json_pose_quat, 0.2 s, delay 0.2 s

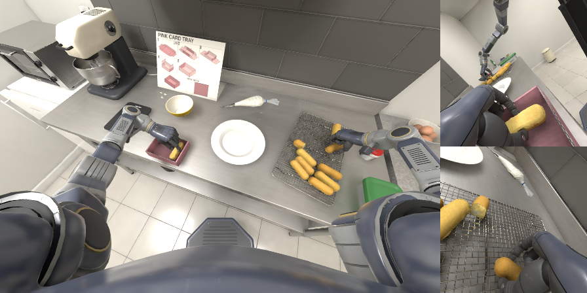R 470 -532 38, 0 -1 -100, 90 43 -1, 16, tips 21 24 125, 21 69 126, 5 40 63, -10 38 59, -21 38 54. L 472 208 29, -16 -41 -90, 30 84 -44, 12, tips 21 -26 125, 21 -66 126, 6 -40 64, -10 -38 59, -21 -38 54. Base. Head 0 58. Camera 103 -1 640, 53 0 -85, 0 -100 0
{"right": {"position": [0.470, -0.532, 0.038], "rotation": [0.001, 0.532, 0.847, -0.003], "gripper": 0.016, "thumb": [0.021, 0.024, 0.125], "index": [0.021, 0.069, 0.126], "middle": [0.005, 0.040, 0.063], "ring": [-0.010, 0.038, 0.059], "little": [-0.021, 0.038, 0.054]}, "left": {"position": [0.472, 0.208, 0.029], "rotation": [0.046, -0.168, -0.959, 0.222], "gripper": 0.012, "thumb": [0.021, -0.026, 0.125], "index": [0.021, -0.066, 0.126], "middle": [0.006, -0.040, 0.064], "ring": [-0.010, -0.038, 0.059], "little": [-0.021, -0.038, 0.054]}, "base": [0.000, 0.000, 0.000], "head": [0.000, 1.013]}

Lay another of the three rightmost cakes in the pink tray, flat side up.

{"right": {"gripper": 0.011, "thumb": [0.021, 0.027, 0.125], "index": [0.021, 0.066, 0.126], "ring": [-0.010, 0.038, 0.058], "little": [-0.020, 0.038, 0.054]}, "left": {"gripper": 0.015, "thumb": [0.021, -0.024, 0.125], "index": [0.021, -0.068, 0.126], "little": [-0.021, -0.038, 0.055]}}
